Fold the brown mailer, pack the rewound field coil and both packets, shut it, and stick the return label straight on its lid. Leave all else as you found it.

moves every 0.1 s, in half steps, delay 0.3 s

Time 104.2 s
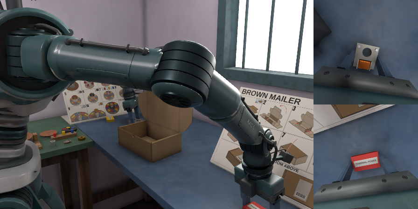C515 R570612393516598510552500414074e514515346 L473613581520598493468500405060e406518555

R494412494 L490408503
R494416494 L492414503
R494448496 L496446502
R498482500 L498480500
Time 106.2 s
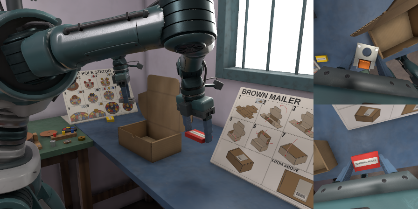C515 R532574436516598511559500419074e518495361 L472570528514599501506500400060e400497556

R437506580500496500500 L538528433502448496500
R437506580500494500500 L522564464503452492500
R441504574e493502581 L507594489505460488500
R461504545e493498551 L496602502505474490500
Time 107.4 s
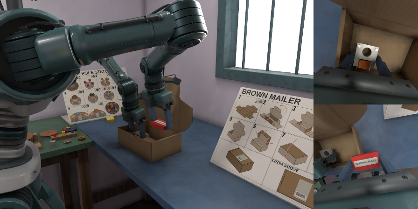C515 R508576466515598513564500423074e519495392 L482607507516598514564501423060e431512546

hold
hold
hold
hold
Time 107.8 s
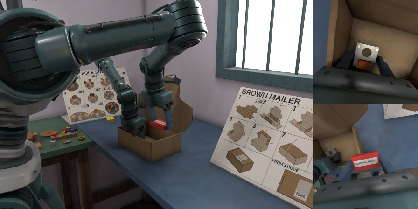C515 R508576466515598513564501423074e519495392 L481612507517598514564500423069e432515545

L502464498
L504426496
L504402496e485438509
L498398502500496502491
L488410525500488502500
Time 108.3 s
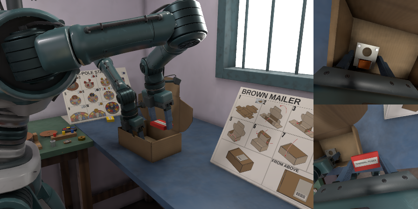C515 R508576466515598513564501423074e519495392 L482607507517598514564500423069e430511546

R496500506 L473426552500478500500
R475506546 L459448579500468500500
R454514585 L450462598498460500500e402482531
R445526600500500500500 L445472608498456500500e399492525
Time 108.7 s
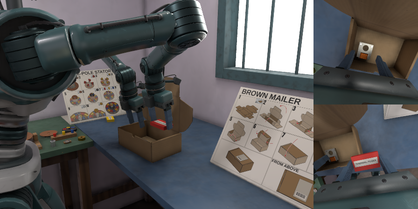C515 R508576466515598513564501423074e518495392 L480587510516598515568500427060e421500550

R448538592 L443474610500456500500e399502519
R464556563 L443478608502456502500e407516512
R482576529 L445484606500456502500e410528508
R494588504 L445498608500456500500e424526501
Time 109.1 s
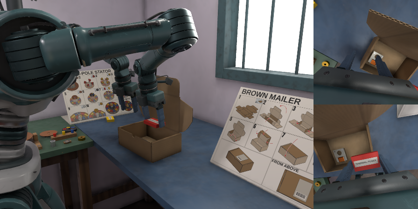C515 R499580483515598513564501423074e513501412 L469579531511598518587499450060e400498556

R501588490 L443516608502458500500e438522498
R501582486 L445526606502458500500e454522497
R501572488 L445532606500456500500e466516496
R497554492 L445536606500456500500e474512496
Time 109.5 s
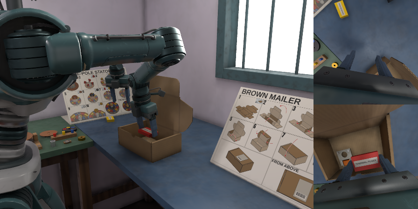C515 R495597489515598513564501423074e510512418 L457577554504598521598500481060e383503557

R500532496500500500511 L445538604500458500500
R500514498 L452540591502464500500
L461548577502472500500
L476556554502482500500
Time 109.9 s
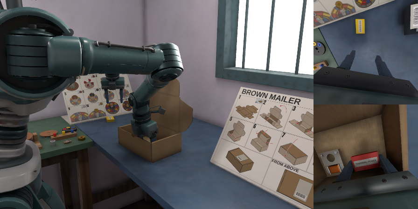C515 R495611487515598513564501423074e509519419 L445584577497598521599500513060e376506556

L486558531500492500500
L495538512500498500500
L498514504
hold
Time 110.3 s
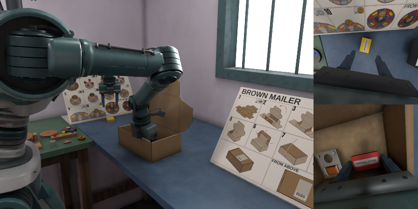C515 R495612487515598513564501423084e509519419 L438595592493598520595500531060e379509556

hold
R498468502 L498524504
R496434506e508456495 L497548510
R495406508e509440491 L495556512
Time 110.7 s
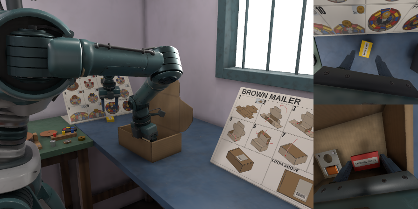C515 R495612486515598513564501423085e509519419 L437599593493598520595500531060e380510557

R494396506e507432489 L497550510
R498388504e505432486 L496536506e514518499
R498394504e503438486 L498524504500502500476
R498432502 L498512504
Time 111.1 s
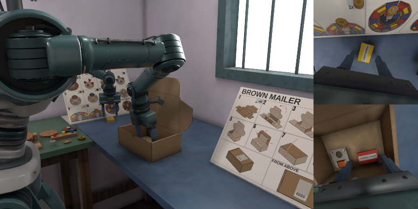C515 R494594488515598513564501423085e511508417 L436609595493598520595500531060e385513557

L500504502
hold
hold
R500500500 L500502500
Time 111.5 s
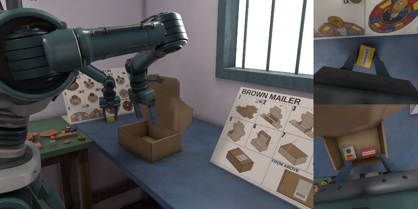C515 R494579488515598513564501423085e511499415 L436612596493598520595500530041e386515557

L500498500
L502480498
L502456496
L502432494
L501420492
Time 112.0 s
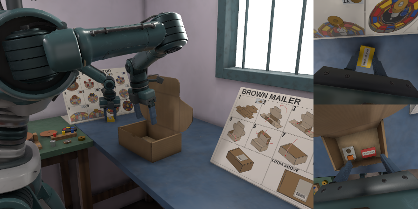C515 R494579488515598513564501423085e511499415 L436612596493598520595501530039e385514557

L503412490
L503416490
L502446494
hold
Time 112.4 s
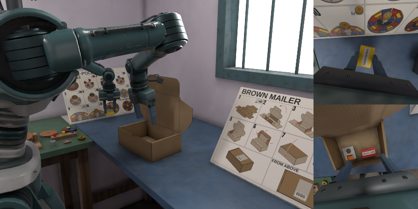C515 R494579488515598513564501423085e511499415 L437597594493598520595500530039e377510556

hold
hold
R525486458500504500500 L515468461500510500500
R550472416500510500500 L531434422498520500500
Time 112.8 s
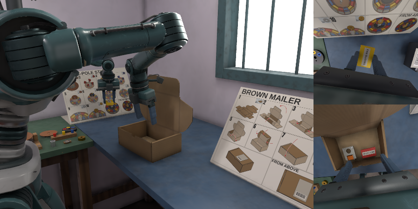C515 R494579488515598513564501423085e511499415 L437588593493598520595500530039e375509556

R561464396500512500500e535464391 L538418405498524500500
R559466398500510500500e525466392 L538420405496524500500
R558474404500510500500e517476393 L538424407494524500500
R556484406498510500500 L538424407494524500500e518478503
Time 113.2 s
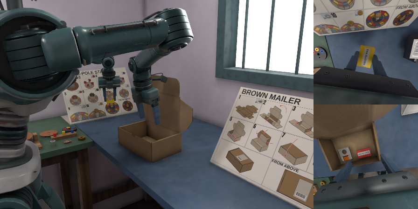C515 R500575477515598513560501420085e516495400 L441579583495598520598500521039e372508555

R552496408498510500500 L540422405496524498500e528474504
R550508412498510500500 L540426405496526498500e534470504
R548516415500510500500 L546446403498528500500
R550518416500508500500 L553466400498532500500
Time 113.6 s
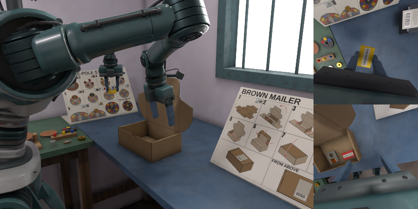C515 R513570456516598512554501416085e519491378 L449562563499598518600500504039e376503556

R550518416500508500500 L563484396500536500500
R545518423498508500500 L567496393500538500500e592468496
R527512452498506500500 L569504395500540500500e598470489
R511504483 L569512401502540498500e599480483
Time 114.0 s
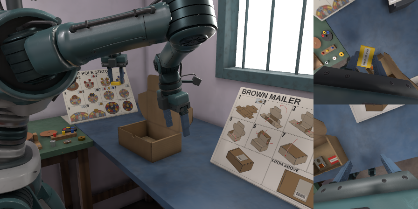C515 R523573438517598511548502412085e517495359 L460552542504599517598500481039e389497556

L569540417504538498500e597496479
L570566433504536496500
L570584443504534496500
L569590447506534494500
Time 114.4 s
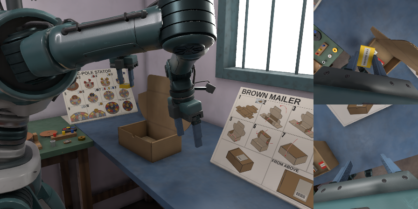C515 R528575429517598510545501411085e516496353 L474554520509598517589500454039e411493553

L567594449506534494500
L561594456506530494500e572542463
L546596475506520496500
R500500500 L530596492504512498500
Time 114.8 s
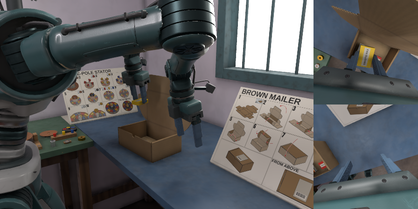C515 R528575429517598510545501411085e516496353 L489571507516597517574500433039e429501546

L521596509
L521592519e515548487
L519584519
L515570515
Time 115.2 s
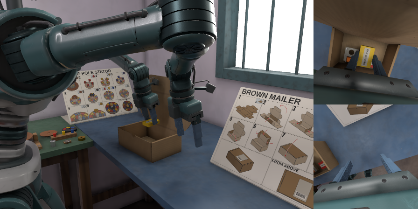C515 R528575429517598510545501411085e516496353 L498592502520596517564501423039e438512541

L511552511500500498500
L507534508500500498510
L502516504
L500504500
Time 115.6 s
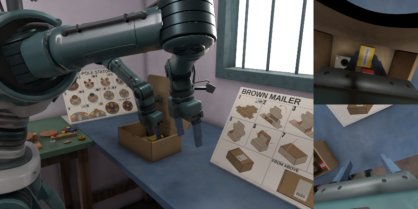C515 R528575429517598510545501411085e516496353 L501609505520596517564501423039e441520538

hold
hold
hold
L496472496
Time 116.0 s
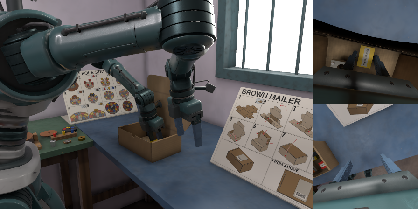C515 R528575429517598510545501411085e516496353 L502612506521596518564500423049e441522538

L489444493500500500486e491464513
L485426489e489452515
L481420485e487450515
L479412481e487452515
L479412483e483452513
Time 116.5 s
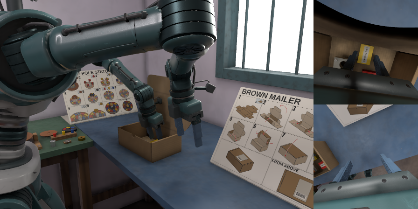C515 R528575429517598510545501411085e516496353 L501604504521596517564500423040e439515540

L487444489e490468507
L496480496
hold
hold
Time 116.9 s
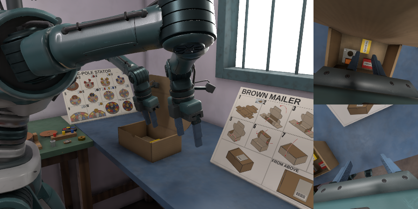C515 R528575429517598510545501411085e516496353 L496586501521596518564500423035e436506542

B499500501
B494500511
B484501528
B473501545
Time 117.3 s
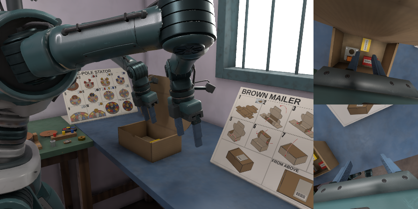C515 R528575429517598510545501411085e516496353 L496585501521596518564500423035e436506542

B466502555
B466501556
B471501548
B481501532
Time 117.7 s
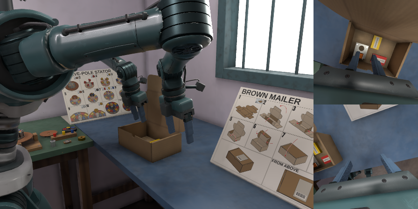C515 R518575439516598511556501417085e514496362 L477585507518596520573500431035e413506541

B492501513
hold
hold
hold
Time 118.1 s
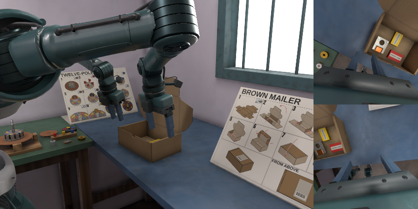C515 R507575446515598513564501423085e512496370 L460585509517596522579500439035e393506537

hold
hold
hold
R495470540500500498460 L519502519506520496500
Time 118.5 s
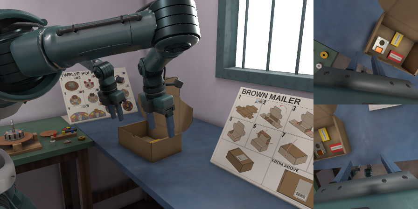C515 R508575446514598513563501423085e512496370 L461585510516596522579500439035e394506537

R488440583502500498460 L536506536509536491500
R485426603502500498460 L532524534507532491500
R485428599502500498460e486464587 L517538519504518496500
R487428597502500496460e480464586 L506528506502508498500
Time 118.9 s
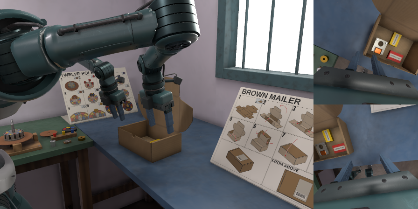C515 R506569455515598514564501423071e512493377 L465586513522595523570501429035e393506538

R487428597502500496460e474466586 L502510500
R485428599502498498460
R487428599504498498465
R490434597504500496500
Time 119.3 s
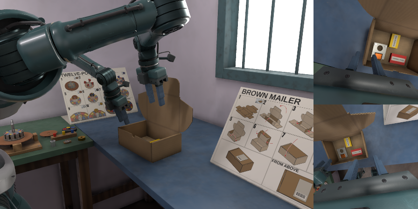C515 R503553476517597514563500423035e508486396 L467591516526594522564500423035e393509538

R498440594
R512452587
R529468580502500498500
R547482573
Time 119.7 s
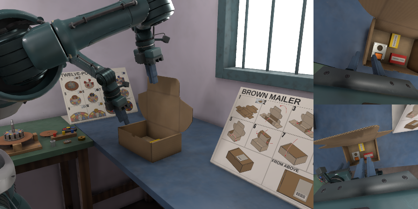C515 R501539497519597516564500423000e499483413 L467591515526594522564500423035e393509538

R554490564
R541498539
R517500515
hold
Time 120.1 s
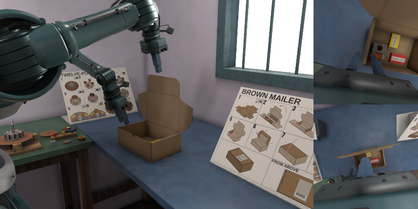C515 R509533512519597516564500423000e490487429 L467591515526594522564500423035e393509538

hold
hold
hold
R502500500
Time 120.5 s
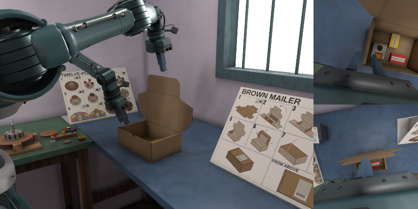C515 R511533514520597517564500423000e488488431 L467591515526594522564500423035e393509538

R504500500
hold
hold
hold
R498504500e498494500 L502520498
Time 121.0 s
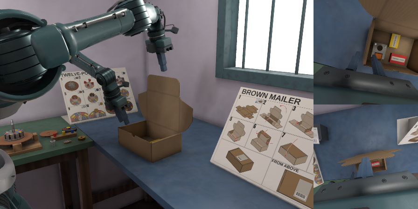C515 R511533514520597517564500423000e488488431 L467591515526594522564500423035e393509538

R498508498 L502540498
R498510498 L500550496
R500510498 L500546498500500500465
R500510498 L500530498e508514495
R500510498 L502512498e506498498
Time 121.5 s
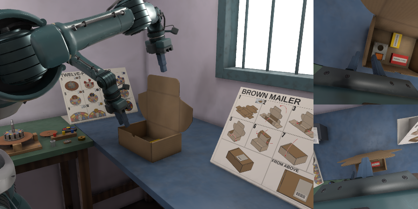C515 R511535514520597517564500423000e488488431 L467596515526594522564500423035e394514537

R500510498 L502502500e500500500
R498510498 L500502500
R498510498
R498512496
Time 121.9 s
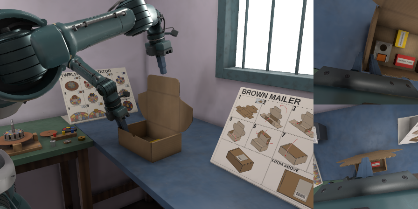C515 R511537514520597517564500423000e489489430 L468602515526594522564500423011e396515536

R496512494
R489512491
R475516480
R462520469
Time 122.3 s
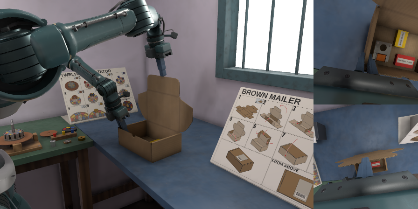C515 R510538513520596517564500423000e490489429 L468602515526594522564500423009e395516536

R464530470
R472542476
R468560474e515506483
R464578470
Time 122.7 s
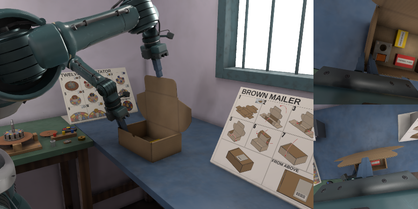C515 R504539508521596518564501423000e494486423 L468602515526594522564500423009e396516536

R468576474
R477568480
R489566491
R502562502
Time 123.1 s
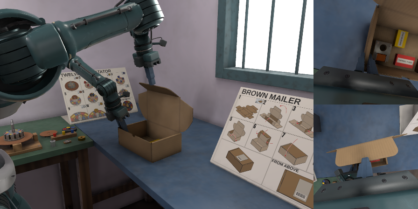C515 R498550503520596517564500423000e498488420 L468602515526594522564500423009e395516536

R511556509e497524514
R517550515
R521542519
R523536520
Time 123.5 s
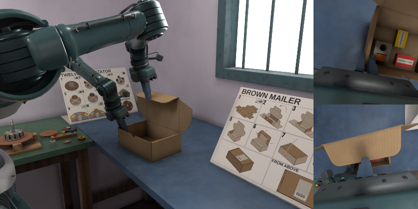C515 R496562502520597517564500423000e499493421 L468602515526594522564500423009e395516536

R526528522
R523522520
R515512513
hold
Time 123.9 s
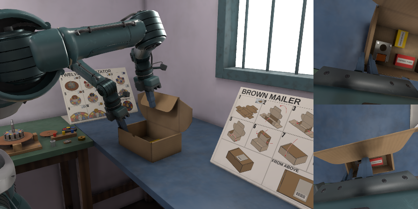C515 R501570505520597517564500423000e497499425 L468602515526594522564500423009e395516536

hold
hold
R487486489
R472468476
